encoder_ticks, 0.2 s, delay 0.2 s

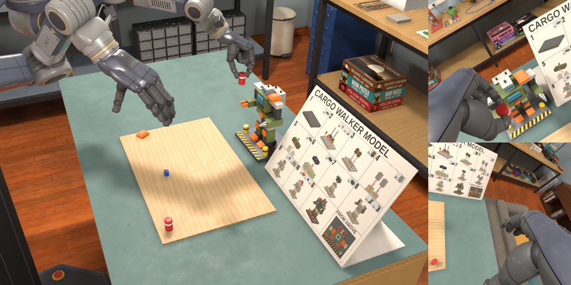R joints -66 83 51 102 -71 -97 -26, 483 -61 411, 0 0 -100, 100 0 0, 96, tips 15 -12 123, 21 106 124, 4 106 125, -13 107 122, -28 104 102. L joints 69 90 -93 78 76 -50 50, 597 427 265, 12 -24 -96, -87 -49 1, 7, tips 15 -31 124, 15 -61 125, 6 -45 63, -10 -43 56, -22 -41 51. Torso joints 697. Base. Camera 827 -809 914, -20 78 -59, 97 25 -1
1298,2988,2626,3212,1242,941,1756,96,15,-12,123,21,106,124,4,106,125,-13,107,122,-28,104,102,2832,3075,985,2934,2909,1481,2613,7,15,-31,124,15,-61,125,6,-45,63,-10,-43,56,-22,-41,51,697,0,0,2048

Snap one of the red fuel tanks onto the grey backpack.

1298,2991,2623,3210,1240,939,1756,96,15,-12,123,21,106,124,4,106,125,-13,107,122,-28,104,102,2581,3141,955,2654,2819,1339,2937,0,17,-45,120,17,-48,121,6,-44,63,-10,-43,56,-21,-41,51,696,0,0,2048
